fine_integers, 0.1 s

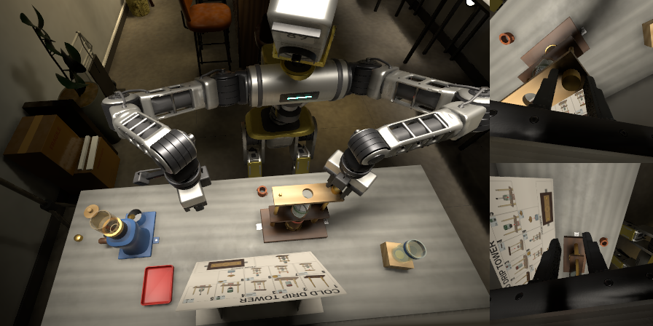R 400 -310 1152, 1 0 -100, -97 -26 -1, 32. L 375 70 1076, -1 0 -100, 77 64 0, 37. Base. Camera 641 -206 1705, -51 3 -86, 10 100 -2
40024,-31025,115247,-24852,19094,-50,3159,37505,7044,107598,-13287,-28392,-28,3685,0,0,0

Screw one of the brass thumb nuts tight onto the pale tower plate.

40024,-31037,115242,-24852,19092,-50,3159,37476,7004,107600,-6702,-30676,-1,3685,-6,0,1
